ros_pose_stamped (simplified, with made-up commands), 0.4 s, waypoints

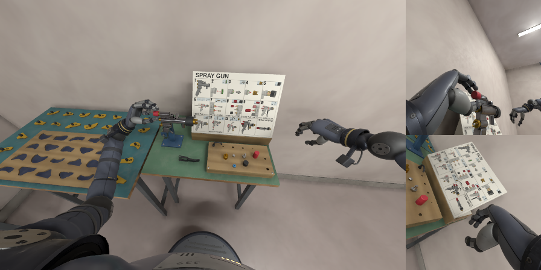R 546 -362 972, 41 1 -91, 72 61 33, 30, tips 15 24 125, 24 69 126, 6 69 125, -10 40 66, -22 39 59. L 531 254 1048, 3 -100 2, -45 -3 -89, 23, tips 16 -28 124, 23 -66 125, 5 -65 125, -10 -41 58, -22 -41 52. Base. Camera 129 9 1394, 67 8 -74, 12 -99 0
right_pose: {position: {x: 0.5457, y: -0.3618, z: 0.9720}, orientation: {x: 0.433, y: 0.876, z: 0.098, w: 0.187}}
right_gripper: {position: 0.0298}
right_thumb: {thumb_x: 0.0153, thumb_y: 0.0242, thumb_z: 0.1248}
right_index: {index_x: 0.0240, index_y: 0.0691, index_z: 0.1256}
right_middle: {middle_x: 0.0059, middle_y: 0.0688, middle_z: 0.1252}
right_ring: {ring_x: -0.0098, ring_y: 0.0402, ring_z: 0.0661}
right_little: {little_x: -0.0215, little_y: 0.0393, little_z: 0.0595}
left_pose: {position: {x: 0.5313, y: 0.2537, z: 1.0485}, orientation: {x: 0.173, y: -0.680, z: 0.696, w: 0.152}}
left_gripper: {position: 0.0226}
left_thumb: {thumb_x: 0.0156, thumb_y: -0.0283, thumb_z: 0.1245}
left_index: {index_x: 0.0235, index_y: -0.0664, index_z: 0.1254}
left_middle: {middle_x: 0.0052, middle_y: -0.0653, middle_z: 0.1249}
left_ring: {ring_x: -0.0098, ring_y: -0.0407, ring_z: 0.0579}
left_little: {little_x: -0.0219, little_y: -0.0406, little_z: 0.0522}
base: {forward: 0.0000, left: 0.0000, turn_left: 0.000}

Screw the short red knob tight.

right_pose: {position: {x: 0.5458, y: -0.3618, z: 0.9720}, orientation: {x: 0.433, y: 0.876, z: 0.098, w: 0.187}}
right_gripper: {position: 0.0300}
right_thumb: {thumb_x: 0.0154, thumb_y: 0.0239, thumb_z: 0.1248}
right_index: {index_x: 0.0233, index_y: 0.0697, index_z: 0.1256}
right_middle: {middle_x: 0.0059, middle_y: 0.0690, middle_z: 0.1253}
right_ring: {ring_x: -0.0098, ring_y: 0.0402, ring_z: 0.0662}
right_little: {little_x: -0.0213, little_y: 0.0393, little_z: 0.0596}
left_pose: {position: {x: 0.5313, y: 0.2535, z: 1.0481}, orientation: {x: 0.268, y: -0.649, z: 0.666, w: 0.252}}
left_gripper: {position: 0.0243}
left_thumb: {thumb_x: 0.0154, thumb_y: -0.0272, thumb_z: 0.1246}
left_index: {index_x: 0.0236, index_y: -0.0669, index_z: 0.1255}
left_middle: {middle_x: 0.0052, middle_y: -0.0658, middle_z: 0.1249}
left_ring: {ring_x: -0.0098, ring_y: -0.0407, ring_z: 0.0609}
left_little: {little_x: -0.0219, little_y: -0.0403, little_z: 0.0547}
base: {forward: -0.0001, left: 0.0000, turn_left: 0.000}
